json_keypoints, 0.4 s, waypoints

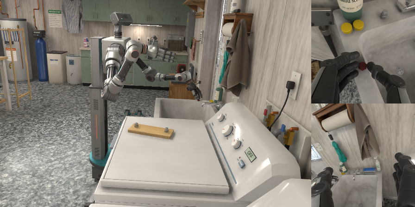R 462 -511 488, 95 29 -14, 26 -94 -21, 126, tips 0 -75 145, 23 74 147, 0 74 147, -23 74 147. L 771 91 31, 55 -25 -80, -42 -91 0, 15, tips 0 17 145, 23 -16 147, 0 -16 147, -23 -16 147. Base. Camera 422 -2107 678, -2 95 -31, 100 3 5
{"right": {"points": [348.9, -546.6, 504.0, 443.2, -442.4, 503.0, 481.6, -579.9, 472.1], "thumb": [0.0, -75.3, 145.1], "index": [23.0, 73.6, 146.7], "middle": [0.0, 73.6, 146.7], "ring": [-23.0, 73.6, 146.7]}, "left": {"points": [705.8, 121.5, 127.2, 763.9, 75.2, 31.3, 778.8, 107.3, 31.4], "thumb": [0.0, 16.8, 145.1], "index": [23.0, -16.2, 146.6], "middle": [0.0, -16.2, 146.6], "ring": [-23.0, -16.2, 146.6]}, "base": [0.0, 0.0, 0.000]}

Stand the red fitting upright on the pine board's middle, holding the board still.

{"right": {"points": [348.9, -546.6, 504.1, 444.0, -445.2, 502.4, 480.8, -577.2, 472.7], "thumb": [0.0, -67.3, 145.1], "index": [23.0, 65.6, 146.8], "middle": [0.0, 65.6, 146.8], "ring": [-23.0, 65.6, 146.8]}, "left": {"points": [704.1, 122.5, 131.1, 763.0, 77.8, 35.3, 776.4, 106.8, 35.3], "thumb": [0.0, 13.4, 144.3], "index": [23.0, -13.7, 147.0], "middle": [0.0, -14.0, 146.6], "ring": [-23.0, -13.7, 147.0]}}
